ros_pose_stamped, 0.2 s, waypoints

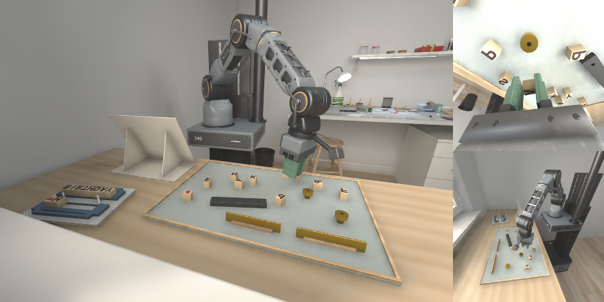R 426 359 65, -6 -13 -99, 89 -46 1, 23. Base. Camera 996 361 312, -89 -31 -33, -32 95 -1
pose: {position: {x: 0.4262, y: 0.3592, z: 0.0651}, orientation: {x: 0.853, y: 0.518, z: -0.057, w: 0.039}}
gripper: {position: 0.0229}
base: {forward: 0.0000, left: 0.0000, turn_left: 0.000}

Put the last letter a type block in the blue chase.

pose: {position: {x: 0.4470, y: 0.3202, z: 0.0856}, orientation: {x: 0.842, y: 0.536, z: -0.058, w: 0.038}}
gripper: {position: 0.0000}
